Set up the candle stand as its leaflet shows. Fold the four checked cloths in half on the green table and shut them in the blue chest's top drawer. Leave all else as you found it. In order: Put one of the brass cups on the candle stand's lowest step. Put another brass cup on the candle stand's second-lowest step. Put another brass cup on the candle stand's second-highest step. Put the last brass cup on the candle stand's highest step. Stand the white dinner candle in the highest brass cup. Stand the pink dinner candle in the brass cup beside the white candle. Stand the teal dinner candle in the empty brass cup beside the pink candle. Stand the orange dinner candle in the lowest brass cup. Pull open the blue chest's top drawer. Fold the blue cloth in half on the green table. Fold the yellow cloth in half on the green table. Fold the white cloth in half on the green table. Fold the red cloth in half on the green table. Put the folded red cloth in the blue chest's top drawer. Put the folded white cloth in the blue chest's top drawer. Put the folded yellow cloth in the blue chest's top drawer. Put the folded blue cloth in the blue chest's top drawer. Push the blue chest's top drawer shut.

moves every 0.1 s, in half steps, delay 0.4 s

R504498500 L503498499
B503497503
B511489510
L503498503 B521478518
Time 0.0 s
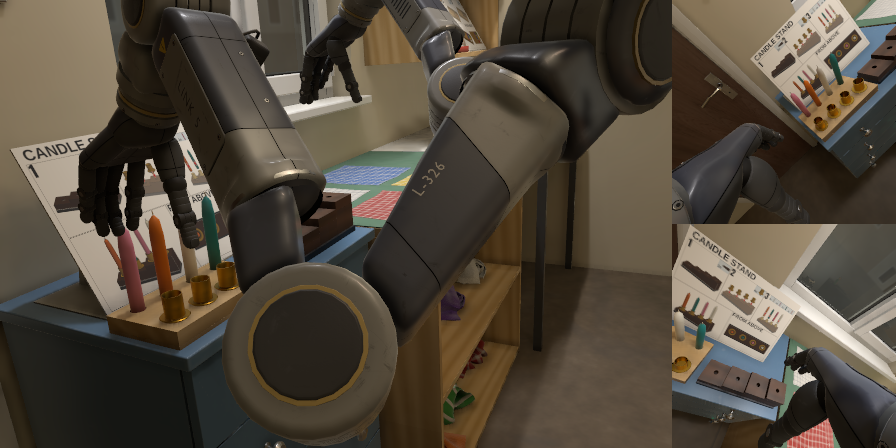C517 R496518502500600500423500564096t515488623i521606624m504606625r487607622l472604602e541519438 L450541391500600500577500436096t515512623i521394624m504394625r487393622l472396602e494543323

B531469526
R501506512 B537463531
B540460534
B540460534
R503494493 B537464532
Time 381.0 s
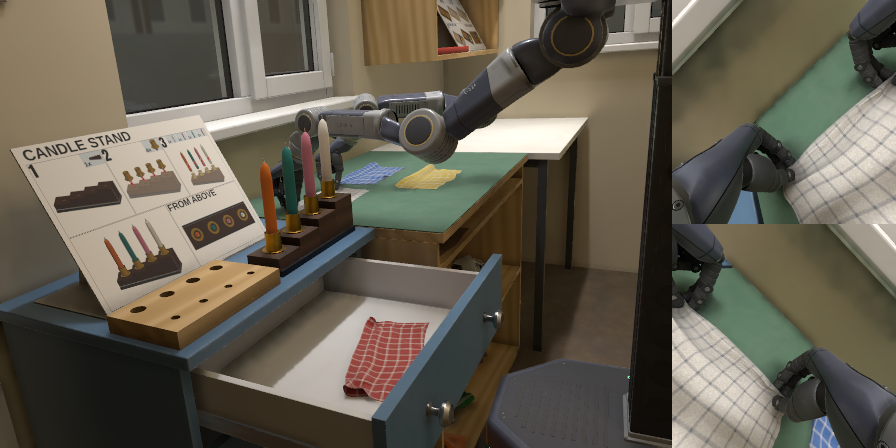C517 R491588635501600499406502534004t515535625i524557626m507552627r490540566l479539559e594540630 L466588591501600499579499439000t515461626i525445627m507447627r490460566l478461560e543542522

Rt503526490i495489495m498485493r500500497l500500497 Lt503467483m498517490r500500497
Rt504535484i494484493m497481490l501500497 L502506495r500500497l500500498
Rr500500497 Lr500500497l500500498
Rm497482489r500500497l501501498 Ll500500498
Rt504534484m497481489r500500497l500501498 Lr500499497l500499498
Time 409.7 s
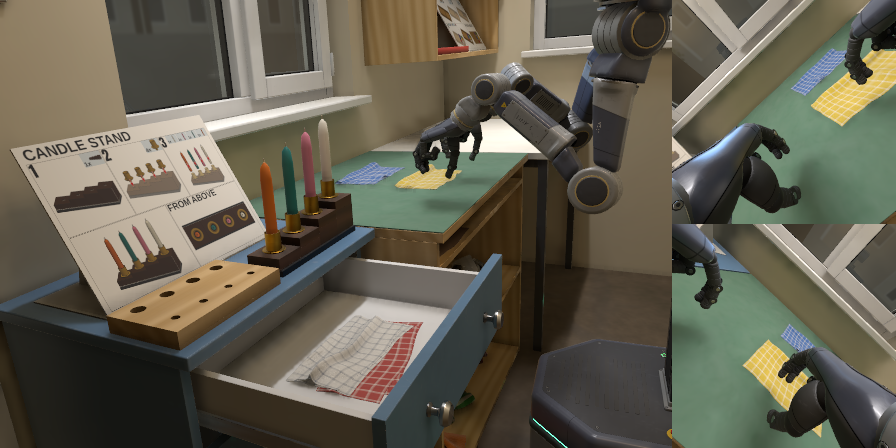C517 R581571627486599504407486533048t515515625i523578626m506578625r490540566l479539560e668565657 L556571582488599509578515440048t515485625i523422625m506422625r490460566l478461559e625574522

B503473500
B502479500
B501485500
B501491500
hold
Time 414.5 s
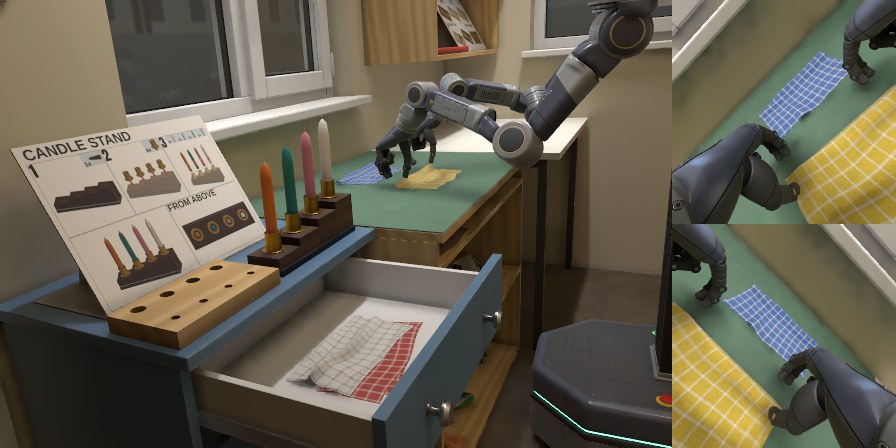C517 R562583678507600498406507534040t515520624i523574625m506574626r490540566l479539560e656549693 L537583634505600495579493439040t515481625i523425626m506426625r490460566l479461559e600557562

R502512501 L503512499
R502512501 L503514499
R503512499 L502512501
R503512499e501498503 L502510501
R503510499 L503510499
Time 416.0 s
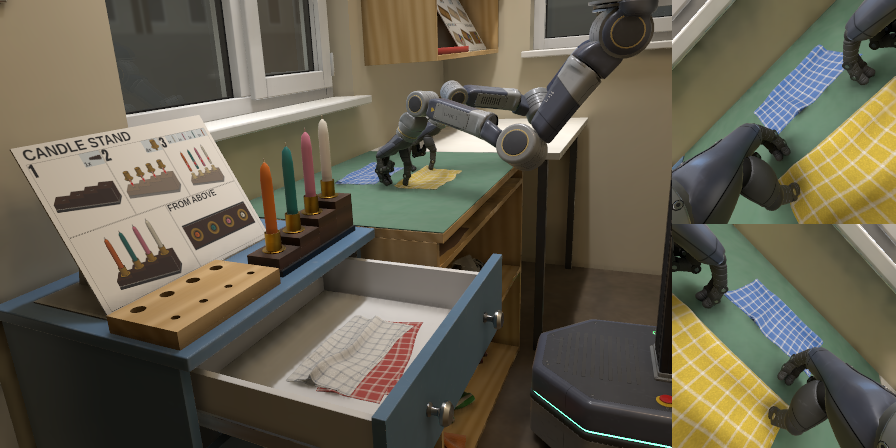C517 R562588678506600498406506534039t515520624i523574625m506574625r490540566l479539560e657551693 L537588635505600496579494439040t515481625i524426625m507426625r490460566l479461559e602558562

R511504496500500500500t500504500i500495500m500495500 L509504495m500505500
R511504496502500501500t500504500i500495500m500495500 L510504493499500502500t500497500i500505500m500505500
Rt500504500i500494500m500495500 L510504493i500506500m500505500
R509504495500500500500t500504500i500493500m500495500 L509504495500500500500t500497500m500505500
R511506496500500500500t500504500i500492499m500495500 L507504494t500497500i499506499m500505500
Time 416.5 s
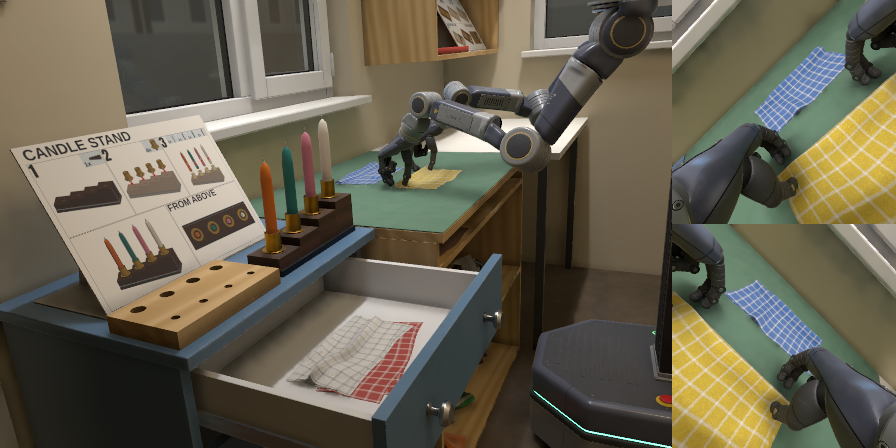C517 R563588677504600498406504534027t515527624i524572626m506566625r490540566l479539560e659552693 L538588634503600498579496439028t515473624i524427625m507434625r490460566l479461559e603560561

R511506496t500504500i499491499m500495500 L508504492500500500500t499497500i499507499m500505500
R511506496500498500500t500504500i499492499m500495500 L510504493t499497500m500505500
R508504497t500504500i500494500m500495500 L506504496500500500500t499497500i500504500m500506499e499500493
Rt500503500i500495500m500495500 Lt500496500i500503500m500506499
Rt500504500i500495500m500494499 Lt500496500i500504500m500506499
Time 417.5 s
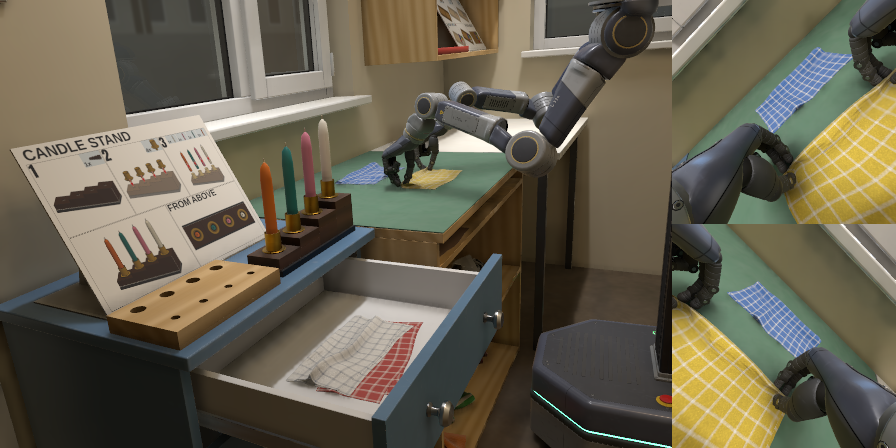C517 R565588677501600499406501534004t515537625i524557626m507554626r490540566l479539560e662554693 L540588632501600499579498439008t515467625i524440625m507448625r490460566l479461559e606562558

Rt503531486i495485493m499484492l501500497 Li500506500
Rt504533484i495484493m498484491r500500497 Li500506499
Rr500500497l501501497 Lt500496499i500503499m500502499
Ri497483492r500500497 Lt501485496i498507497m499507496r500500499l500500499
Rr500500497l500500498 Lt502474490i496512495m499512493r500500497l500500497
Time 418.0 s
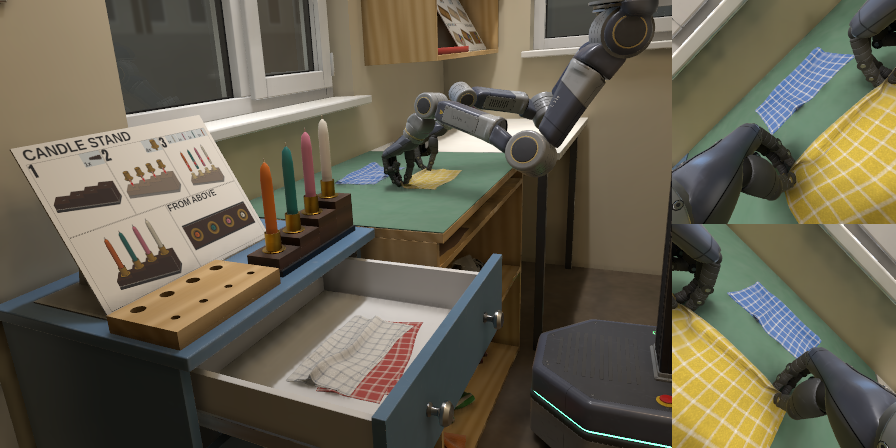C517 R565588677501600499406501534000t515539625i525554626m506553626r490540564l478539559e662554692 L540588632501600499579498439002t515467625i524447626m506452626r490460566l479461559e606562558

Rr500500497l500500498 Lt504466485i495515493m498516490l501500497
Rt502532484i492485493l500500498 Lt504467485r500500497
Ri492487494r500501498l500501498 Li497516492r500500497l501499498
Ri493485493l500501498 Ll500500498
Rr499501498 Li500515493r500500497l500500498
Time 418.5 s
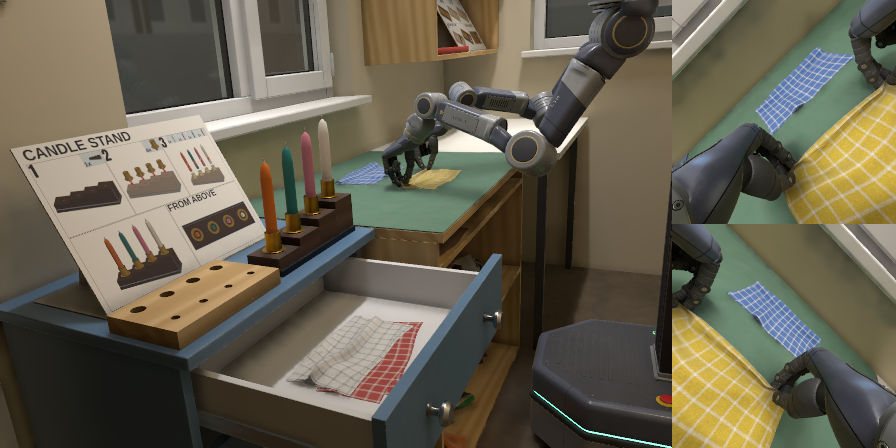C517 R565588677501600499406501534000t517540625i528552625m509553626r490540560l479540555e662554693 L540588633501600499579498439000t515466625i524449626m505453626r490460564l479461557e606562558

R502502501r499501499l500501499 L503502499l500500498
R504498502i498483492 L503498499r500499497l500499498
R504496502r500502499 L501496498l500499498
R504492502 L502494496
R502490501i495484493 L503490497r499499499l500499499
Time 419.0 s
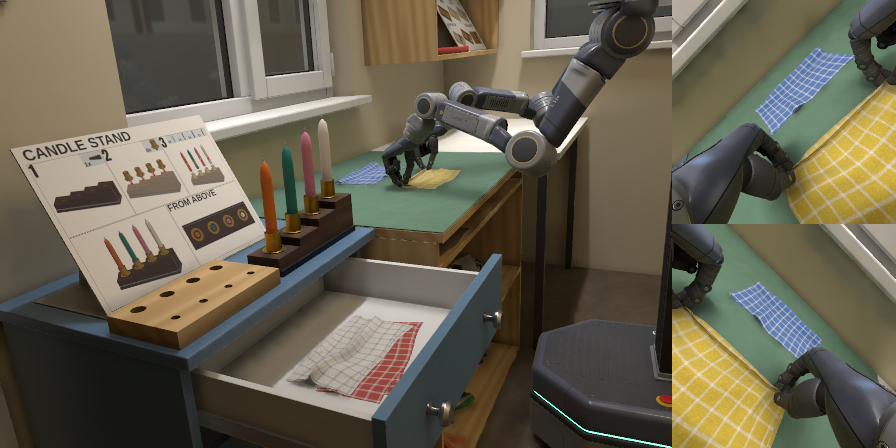C517 R565588676501600499406501534000t515541624i522554626m509552625r490541557l478541552e662554692 L540588632501600499579498439000t515465624i520450625m506453626r490460560l479461554e606562558

R503490499 L503490499l500499499
R503488499 L501488498r500499499
R503486499 L502484496r500499499
R505476498502500501500 L504472495
R508462497 L506462496501502503500r500499499
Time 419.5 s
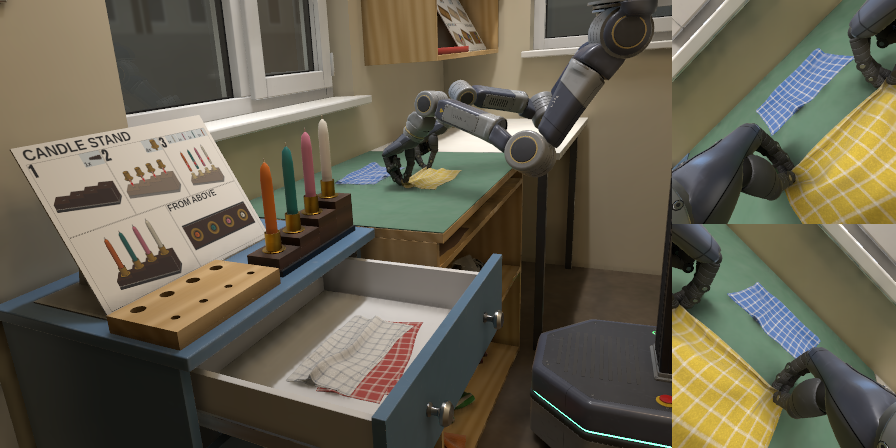C517 R565587676502600499406502534000t517540625i526553626m509552626r490543556l478542551e662554693 L540587632502600499579498439000t515465624i520450625m506453625r490459557l478459552e605562558

R510450498 L507452494
R510446498 L507444494
R511444496499500502500e489480515 L510442493
R513444495 L513446490500500500500
R521448492502500501500 L519448487
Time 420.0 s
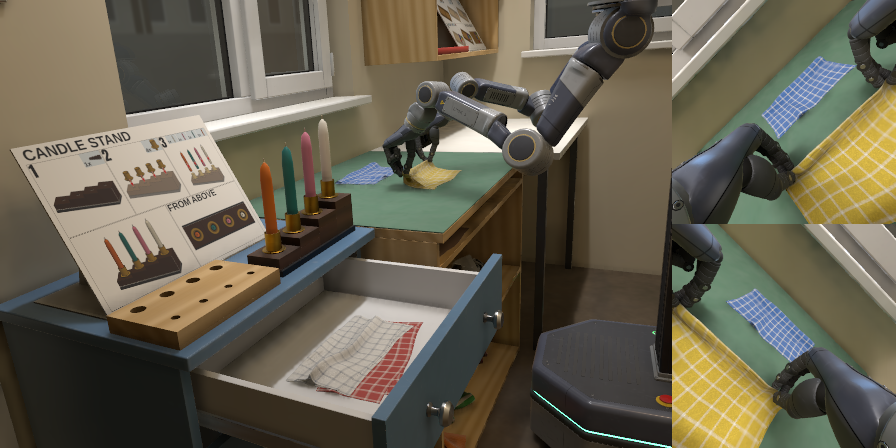C517 R566580676501600500406501534000t517540625i526553626m509552625r490543556l478542551e661553694 L541580632501600499579499438000t515465624i520450625m506453625r490458556l478458551e604561559

R528452486 L527452483
R534458482 L533456480
R539462480 L538460477
R542466479 L542466475500500500500
R545470478e502494505 L544470474
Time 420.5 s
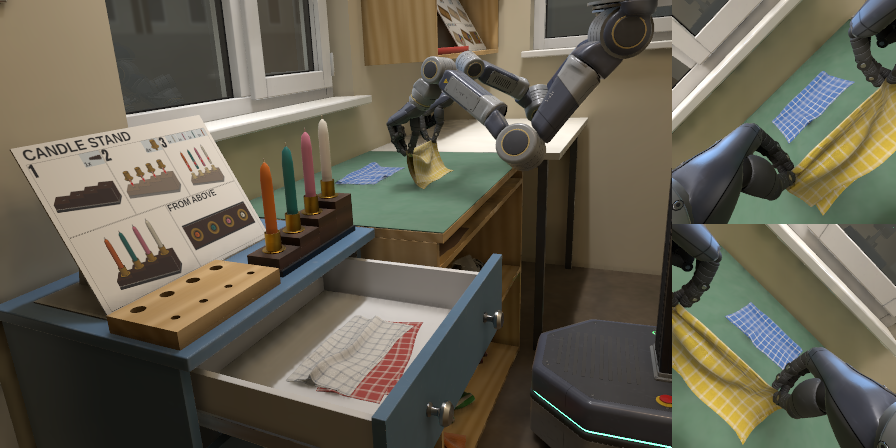C517 R569566674500600500406500534000t517540625i526553626m509552625r490543556l478542551e659549697 L544566630500600500579500438000t515465624i520450625m506453625r490457556l478458551e600557559

R548476475e505498504 L547478473
R549484473e506504501 L550486472
R551492474e510510498 L550492472
R551498474e511512496 L550498472
R546500474 L547500473
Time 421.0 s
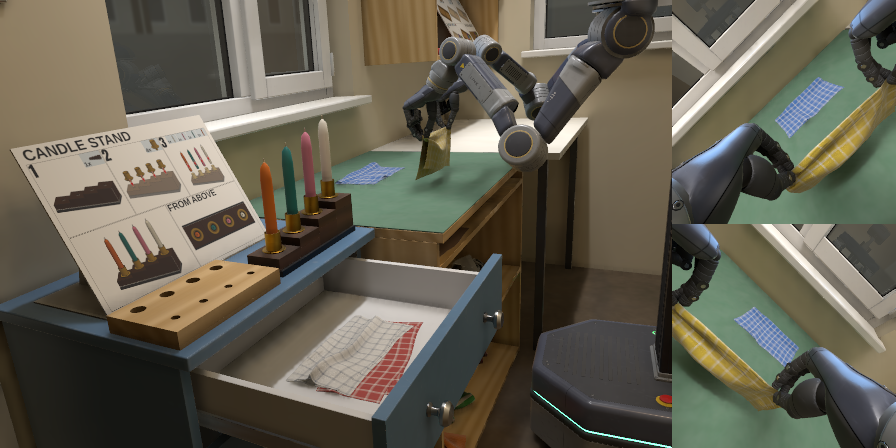C517 R581555668499600500406499534000t517540625i526553626m509552625r490543556l478542551e659548698 L556555623500600500579500438000t515465624i520450625m506453625r490457556l478458551e601558558

R540498478 L541500476e515510487
R531498485 L530498482
R520500489 L518500488
L510500493
hold
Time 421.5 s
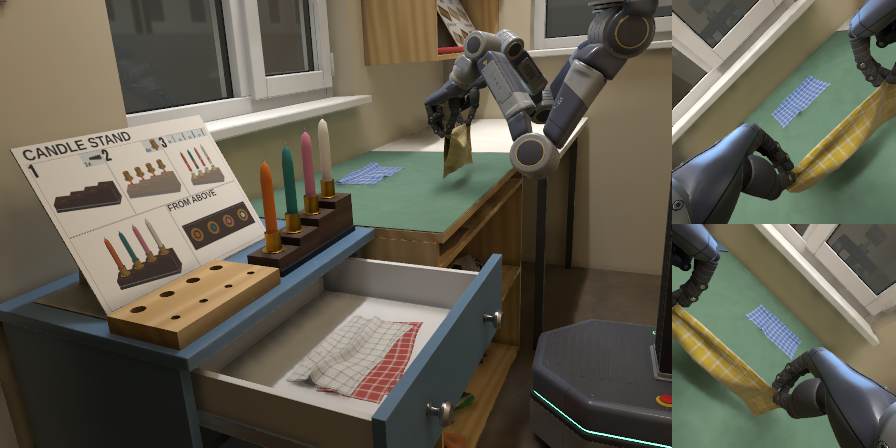C517 R592554662499600500406499534000t517540625i526553626m509552625r490543556l478542551e661550697 L568554617500600500579500438000t515465624i520450625m506453625r490457556l478458551e606562555

hold
hold
hold
hold
hold
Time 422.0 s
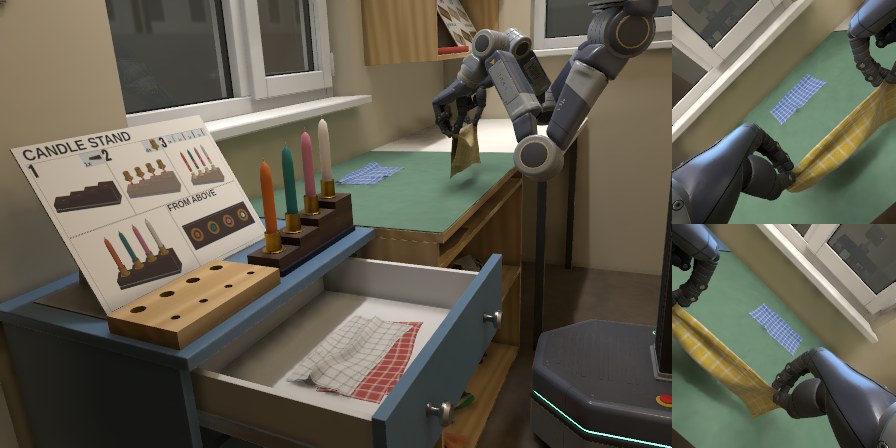C517 R597554659500600500406500534000t517540625i526553626m509552625r490543556l478542551e662551696 L572554614500600500579500438000t515465624i520450625m506453625r490457556l478458551e608563553

R502500501
hold
hold
hold
hold
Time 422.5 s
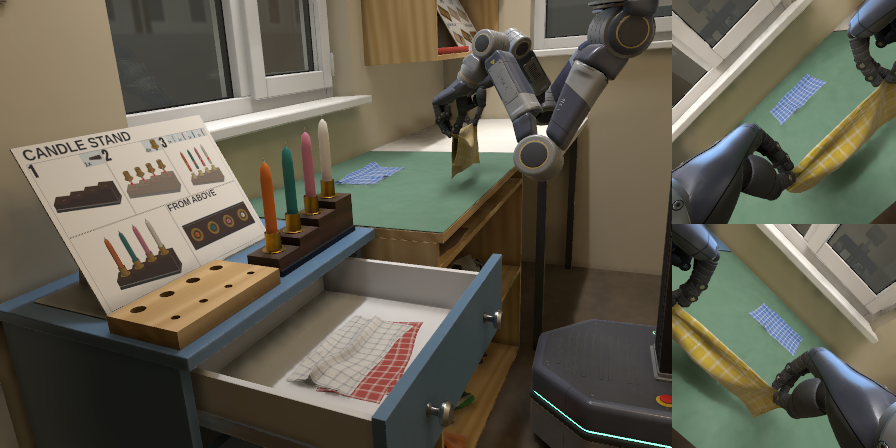C517 R597554659500600500406500534000t517540625i526553626m509552625r490543556l478542551e662551696 L572554614500600500579500438000t515465624i520450625m506453625r490457556l478458551e608563553

hold
hold
hold
hold
hold
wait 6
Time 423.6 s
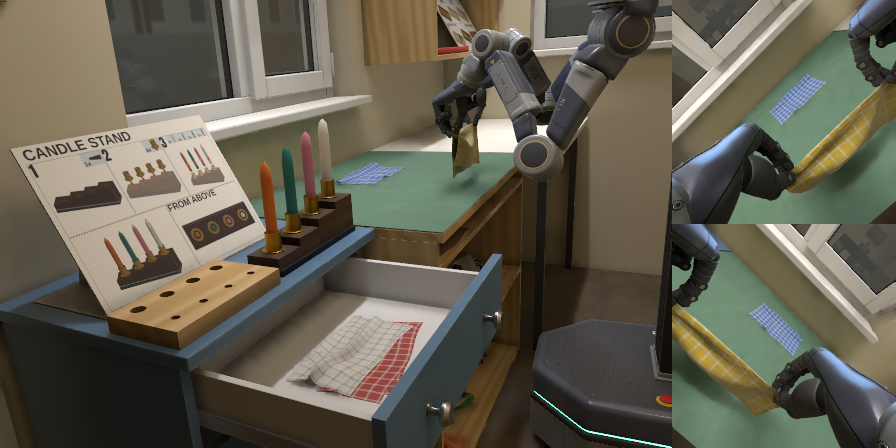C517 R597554659500600500406500534000t517540625i526553626m509552625r490543556l478542551e662551696 L572554614500600500579500438000t515465624i520450625m506453625r490457556l478458551e608563553

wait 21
B500502500
B499506500
R501500498 B499512500
L500500496 B499519500
B498525500
B497530499
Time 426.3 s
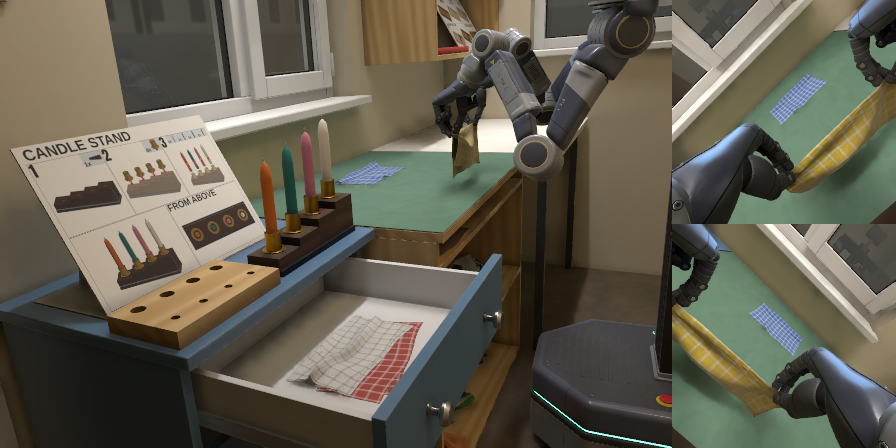C517 R597554659500600500406500534000t517540625i526553626m509552625r490543556l478542551e662551696 L572554614500600500579500438000t515465624i520450625m506453625r490457556l478458551e608563553

B497535499
B497540499
B496544500
B496549500
B496553499
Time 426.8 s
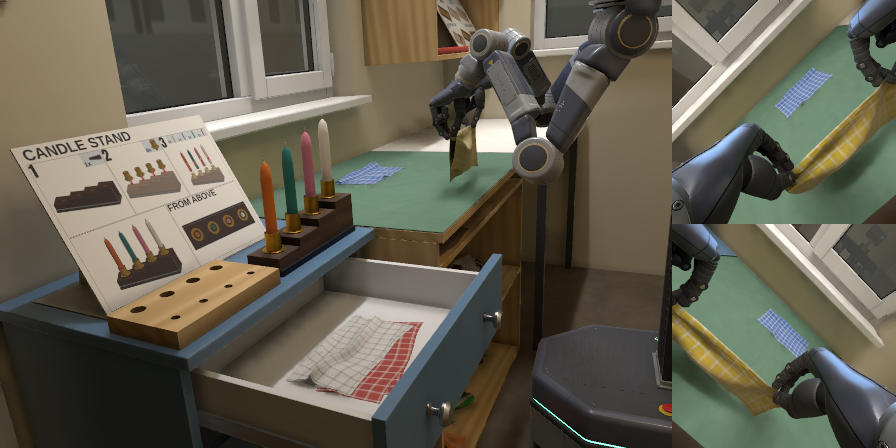C517 R593554649500600500406500534000t517540625i526553626m509552625r490543556l478542551e658551685 L568554604500600500579500438000t515465624i520450625m506453625r490457556l478458551e604563543

B495557499
B495561499
B495564499
B495566499
B494568499
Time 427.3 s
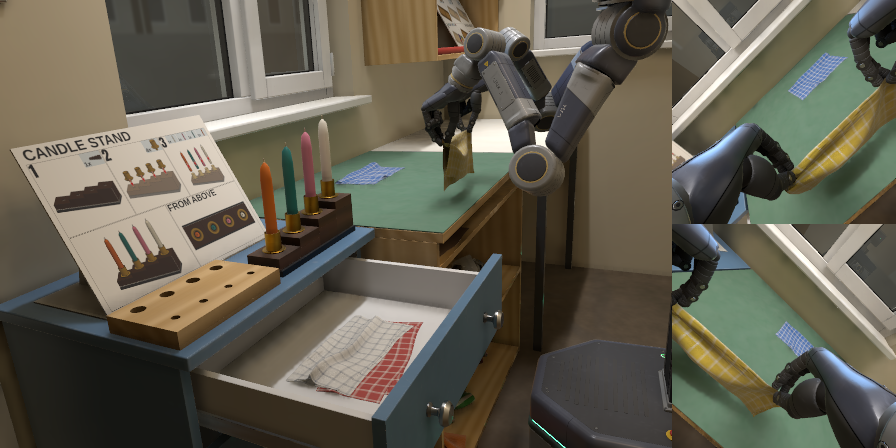C517 R585554628500600500406500534000t516540625i526553626m509552625r490543556l478542551e649551661 L560554583500600500579500438000t515465624i520450625m506453625r490457556l478458551e595563519

B494570499
B494571499
B494572499
B494572499
B494571499
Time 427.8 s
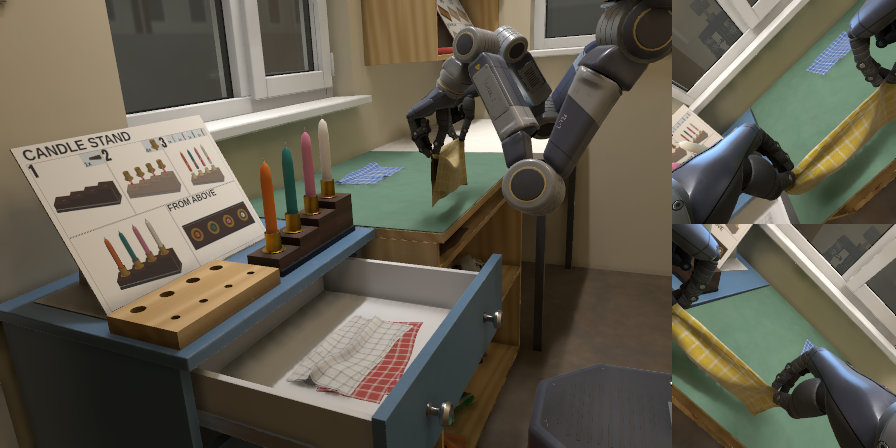C517 R572554592500600500406500535000t516540625i526553626m509552625r490543556l478542551e637551628 L546554547500600500578500438000t515465624i520450625m506453625r490457556l478458551e582563486

B494571499
B494570499
B495568499
B495565499
B495563499
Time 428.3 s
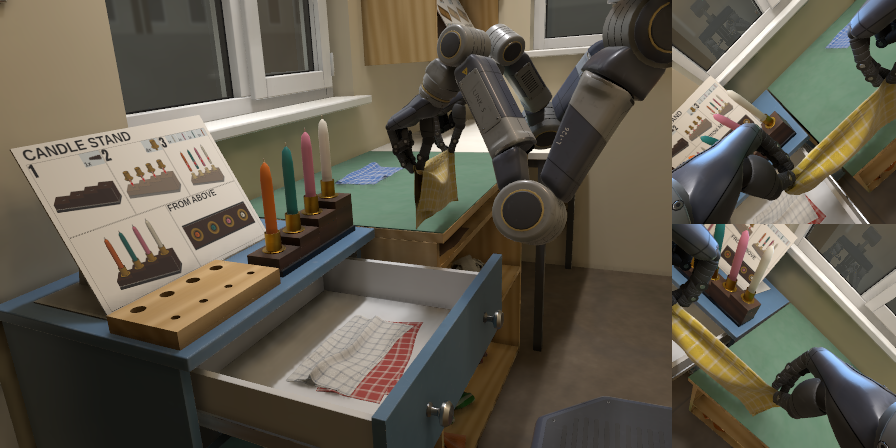C517 R559554558500600500406500535000t516540625i526553626m509552625r490543556l478542551e623551591 L534554514500600500578500437000t515465624i520450625m506453625r490457556l478458551e568563449

B495560499
B495557499
B495553499
B496548499
B497544500
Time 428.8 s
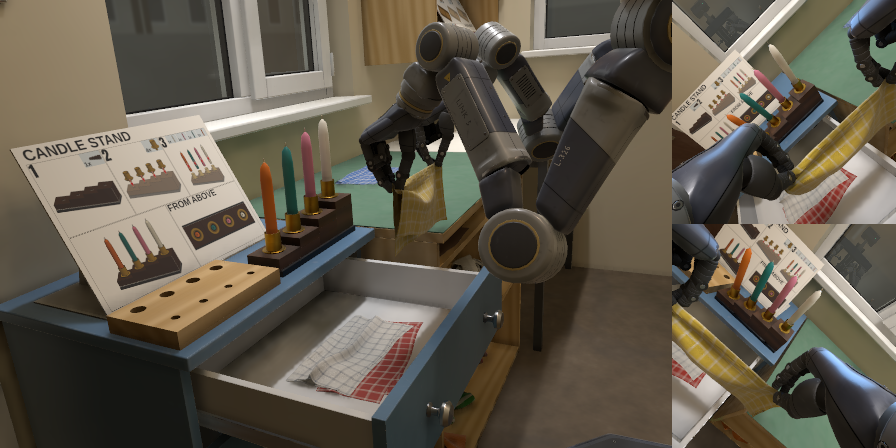C517 R545554523500600500406500535000t516540625i526553626m509552625r490543556l478542551e610551556 L520554479500600500578500437000t515465624i520450625m506453625r490457556l478458551e554563414

B497539500
B497534499
B497529499
B498523500
B499517500
